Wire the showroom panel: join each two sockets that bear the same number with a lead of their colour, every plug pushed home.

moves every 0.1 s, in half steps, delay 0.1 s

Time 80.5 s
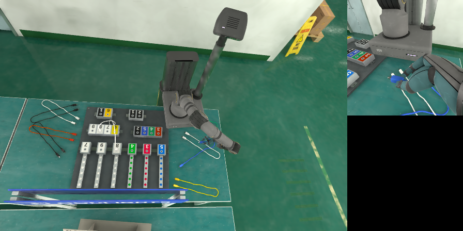C561 R598802370431571487494512599001t513530604i513550606m505538553e569733376

R534424518493546497500
R532424516493546497500
R529424515494546499500
R527424513494546501500t502516494i503483494
R525422514494546501500t502511496i502488496
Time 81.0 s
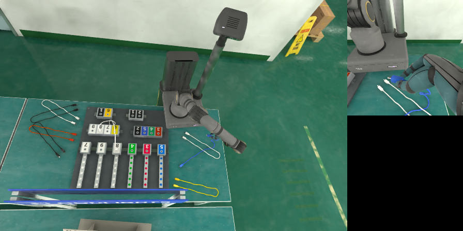C561 R606786375431572508529517594001t513530604i513550606m505538553e567726380

R523422512496546501500t502509497i501490496
R518422511496546501500t501508498i500490497
R518424511496546501500i501491497
R516424509498546500500t501509497i501491497
R514424508498546500500
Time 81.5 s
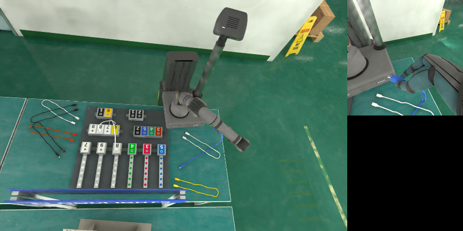C561 R611769378437572528559521578002t514529605i513550606m505538553e563719387

R511424506500546502500
R511424504500546502500t501510497i502490497
R509424504500546502500t501512496i502488496
R507424505500546500500t501514495i502487495
R505426505500546500500t501515495i502485495
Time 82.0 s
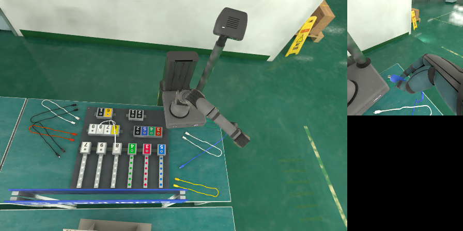C561 R615754380448572546580522555002t514530605i513550606m505538553e560712395

R505426503502546500500t502517494i503483494
R502428502502546500500t502518493i503482493
R502428500502546498500
R500430500502546498500
R498430500504546497500
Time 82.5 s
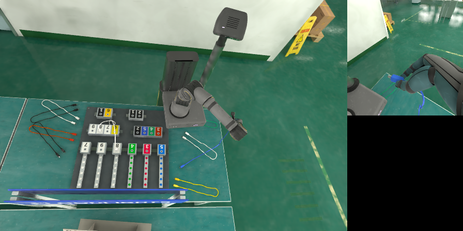C561 R617736382470572562595522520001t514530604i513550606m505538553e557706405

R496432499504546497500
R496434499503546495500
R494434499503546495500
R494436499503546495500
R491438498503546495500t501515495i503484494
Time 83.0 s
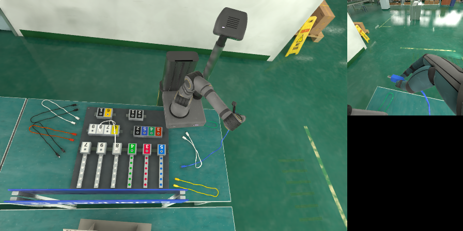C561 R617721382496572570597519486001t514530604i513550606m505538553e558703418

R491440498501546494500t501510497i502489496
R489440496501546494500t501508498i502490497
R489442496500546492500
R489444496500544492500i501491497e532506549
R487446496499544492500
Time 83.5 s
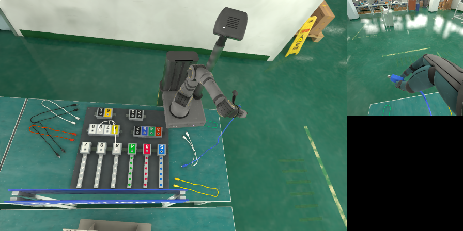C561 R617709382521571568588516456002t514529605i514550606m505538553e562702431

R487448494499544492500
R485448495498546490500t501510497i502490497
R485452495496546491500t501512496i502488496
R483454495496546491500t501514495i502486495
R483456495494544491500t501512496i502488496
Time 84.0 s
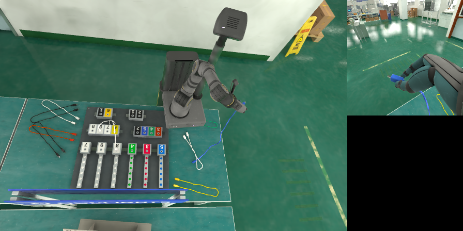C561 R615697381547569555569510428002t514529605i513550606m505538553e569704441

R482458493494544491500t501510497i502490497
R482460491494544491500t501511496i502488496
R480460490492544491500t500510497i501489496
R473456485490544492500t500509497i501490496
R464450480490542492500e522510506
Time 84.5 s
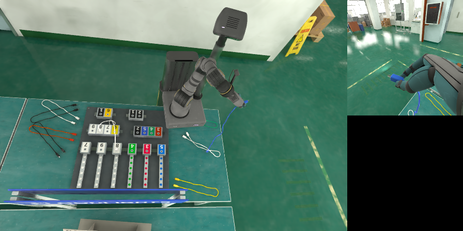C561 R612687379567567532540503409002t514530605i513550606m505538553e574707448

R452450470493530495500t501512496i502488496
R442456460497516496500t501514495i502487495
R443470458500506498500t501515495i502485495
R453482464t501517494i503483494
R472492479t501518493i503481493
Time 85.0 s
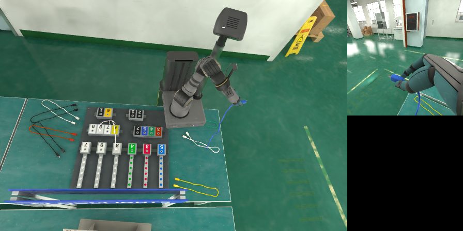C561 R602677372575565511518496402001t514530605i513550605m505538553e573706445

hold
R495500495
hold
hold
hold
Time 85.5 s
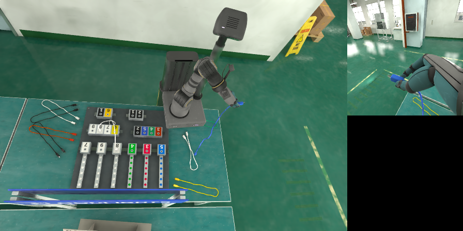C561 R599676370575565511517496402001t514530605i513550606m505538553e571705442

hold
R499500496
hold
hold
hold
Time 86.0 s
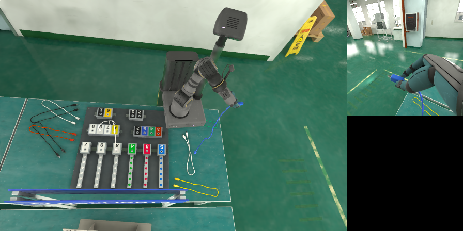C561 R599676369575565511517496402001t514530605i513550606m505538553e571705442

hold
hold
hold
hold
hold
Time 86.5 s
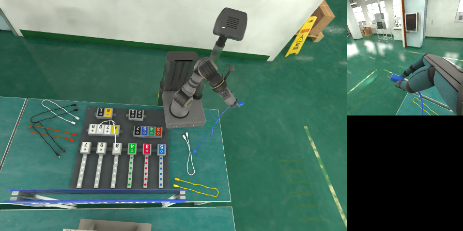C561 R599676369575565511517496402001t514530605i513550606m505538553e571705442

hold
hold
hold
hold
hold
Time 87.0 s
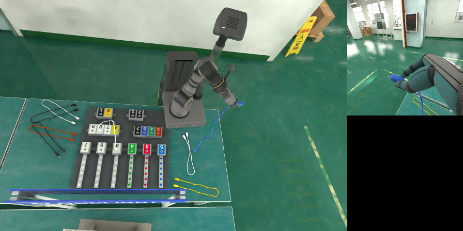C561 R599676369575565511517496402001t514530605i513550606m505538553e571705442

hold
hold
hold
hold
hold
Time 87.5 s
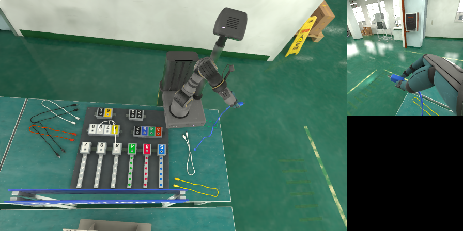C561 R599676369575565511517496402001t514530605i513550606m505538553e571705442

hold
hold
hold
hold
hold
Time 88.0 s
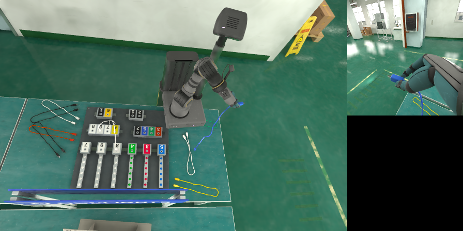C561 R599676369575565511517496402001t514530605i513550606m505538553e571705442

hold
hold
hold
hold
hold
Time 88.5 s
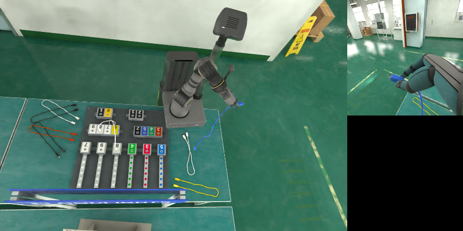C561 R599676369575565511517496402001t514530605i513550606m505538553e571705442

hold
hold
hold
hold
hold
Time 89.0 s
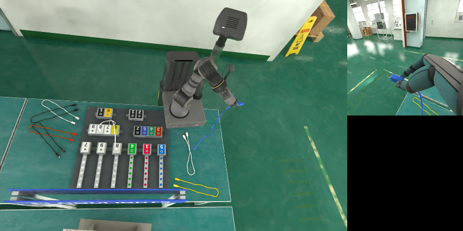C561 R599676369575565511517496402001t514530605i513550606m505538553e571705442

hold
hold
hold
R499498496
R510496490
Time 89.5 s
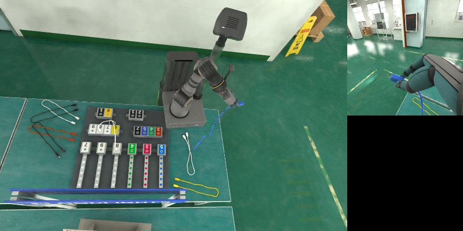C561 R599676369575565511517496402001t514530605i513550606m505538553e571705442

R526494479
R549492466
R564490453500502500500
R580492440504506497500t501516494i503483493
R589496432509512494500t501518493i503481492e486492446
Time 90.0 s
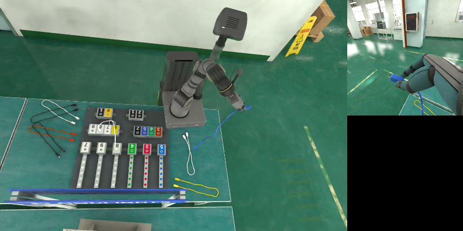C561 R608675363575565511517497402001t514530605i513550606m505538553e570704439

R578500438514520487500
R558504450519528482500
R534510465523532481500t504517493i497481491
R519516474525534481500t508517494
R510518480525536483500t510514495i497484492
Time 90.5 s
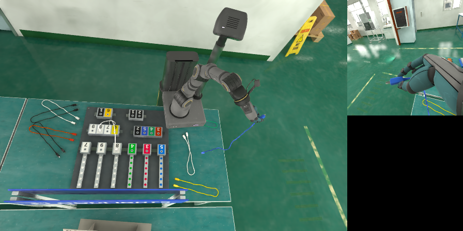C561 R622675352582556505500509400000t509531604i518548606m505538553e569703431

R505520483527536483500t508510497i498490496
R499522486528536485500t505509497i497492497
R494524489528536485500t503510497
R489528494526534487500i500492497
R485530497526534487500
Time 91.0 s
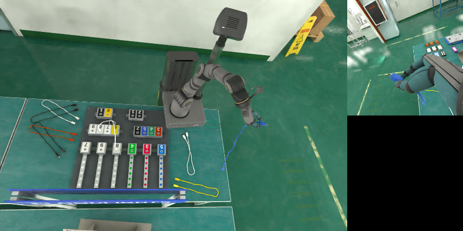C561 R623680349589546492476531408002t515529605i513550606m505538553e574704435

R479530498528534489500
R475532499528536489500e529514515
R471534499528534489500e529514513
R470536502529534490500
R466538504531534490500t500509497
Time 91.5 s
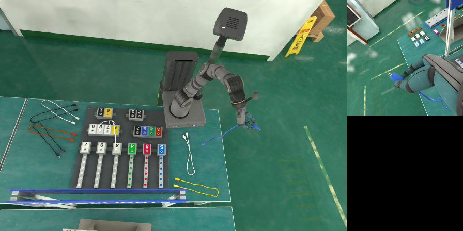C561 R619687348589540478458551425002t516530605i513550606m505538553e580707439

R461540507531534490500
R459542508531534490500
R455542511531532490500i501490497
R453544511533532492500t500511496i502488496
R449546512533532492500t500510497i502490497
